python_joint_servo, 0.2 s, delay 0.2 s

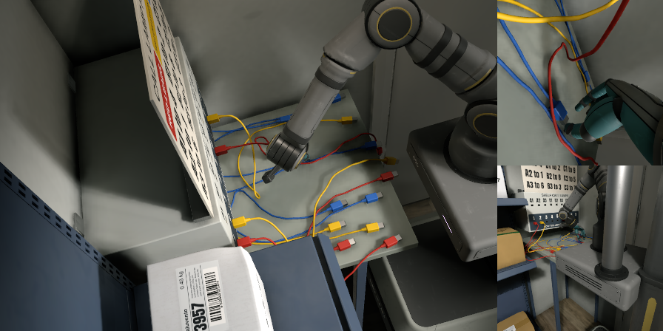R joints 43 47 39 107 -73 77 117, 393 -176 867, -37 -2 -93, 4 -100 0, 15, tips 13 20 104, 13 58 106, 5 37 62. Torso joints 578. Base. Camera 509 484 1883, 2 -55 -84, -96 23 -17
arm.servo_j([0.751, 0.820, 0.684, 1.864, -1.267, 1.344, 2.042])
arm.gripper.move(0.015)
arm.move_thumb(0.013, 0.020, 0.104)
arm.move_index(0.013, 0.058, 0.106)
arm.move_middle(0.005, 0.037, 0.062)
torso.move(0.578)
base.move(0.000, 0.000, 0.000)

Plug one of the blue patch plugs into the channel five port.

arm.servo_j([0.701, 0.879, 0.669, 1.796, -1.271, 1.363, 2.049])
arm.gripper.move(0.014)
arm.move_thumb(0.013, 0.021, 0.104)
arm.move_index(0.013, 0.058, 0.105)
